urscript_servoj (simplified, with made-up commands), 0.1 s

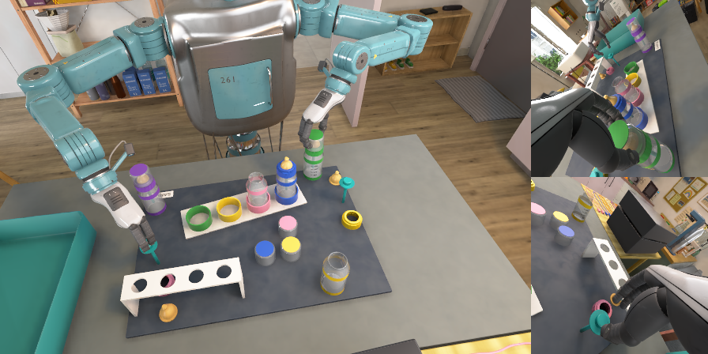R joints 93 62 -85 91 85 -52 4, 592 -327 139, 0 0 -100, 90 43 0, 37, tips 15 21 125, 21 73 126, 4 73 125. L joints 88 59 -76 129 82 -60 10, 421 139 164, 0 0 -100, -50 87 0, 42, tips 14 -17 124, 21 -73 125, 4 -74 125. Torso joints 258. Base. Camera 1061 -136 734, -68 14 -72, 25 97 -5
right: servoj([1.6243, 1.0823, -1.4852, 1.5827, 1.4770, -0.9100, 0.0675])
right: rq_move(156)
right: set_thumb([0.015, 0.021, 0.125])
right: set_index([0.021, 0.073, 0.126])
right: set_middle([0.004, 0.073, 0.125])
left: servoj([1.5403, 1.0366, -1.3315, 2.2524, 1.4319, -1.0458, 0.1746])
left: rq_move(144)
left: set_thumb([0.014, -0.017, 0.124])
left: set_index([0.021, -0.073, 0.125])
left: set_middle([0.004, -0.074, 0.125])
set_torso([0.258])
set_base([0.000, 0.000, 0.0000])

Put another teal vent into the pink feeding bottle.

right: servoj([1.6176, 1.0811, -1.4870, 1.5807, 1.4738, -0.9028, 0.0672])
right: set_thumb([0.016, 0.021, 0.124])
right: set_index([0.021, 0.073, 0.125])
left: servoj([1.5393, 1.0361, -1.3323, 2.2517, 1.4303, -1.0451, 0.1741])
left: rq_move(184)
left: set_thumb([0.019, -0.057, 0.111])
left: set_index([0.020, -0.048, 0.117])
left: set_middle([0.005, -0.060, 0.120])
